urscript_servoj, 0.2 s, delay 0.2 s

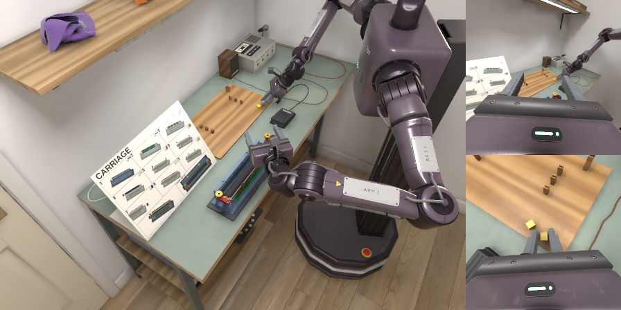R joints 76 71 -123 117 -4 -35 -85, 470 -255 24, 63 12 -77, 18 -98 -1, 22. L joints -30 65 37 112 -47 52 -128, 443 274 337, 36 -93 -9, -93 -36 0, 80. Torso joints 754. Base. Camera 394 983 1032, 13 -65 -75, -99 -14 -5
servoj([1.3248, 1.2474, -2.1532, 2.0408, -0.0624, -0.6113, -1.4847]) # right
rq_move(204) # right
servoj([-0.5242, 1.1374, 0.6425, 1.9541, -0.8116, 0.8993, -2.2325]) # left
rq_move(71) # left
set_torso([0.754])
set_base([0.000, 0.000, 0.0000])

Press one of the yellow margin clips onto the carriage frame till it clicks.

servoj([1.3306, 1.2554, -2.1493, 2.0503, -0.0731, -0.6131, -1.4824]) # right
rq_move(255) # right
set_base([0.000, 0.000, -0.0001])
